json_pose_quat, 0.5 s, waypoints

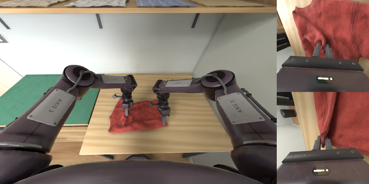R 395 -183 832, -58 -7 -81, 80 10 -58, 13. L 463 85 837, -42 4 -91, 90 -12 -42, 17. Base. Head 0 50. Camera 135 -1 1489, 64 0 -77, 0 -100 0
{"right": {"position": [0.395, -0.183, 0.832], "rotation": [0.203, -0.628, -0.715, 0.230], "gripper": 0.013}, "left": {"position": [0.463, 0.085, 0.837], "rotation": [0.155, -0.735, -0.643, 0.149], "gripper": 0.017}, "base": [0.000, 0.000, 0.000], "head": [-0.001, 0.871]}

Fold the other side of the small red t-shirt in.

{"right": {"position": [0.419, -0.180, 0.834], "rotation": [0.204, -0.628, -0.715, 0.230], "gripper": 0.031}, "left": {"position": [0.485, 0.093, 0.837], "rotation": [0.156, -0.734, -0.643, 0.150], "gripper": 0.033}}
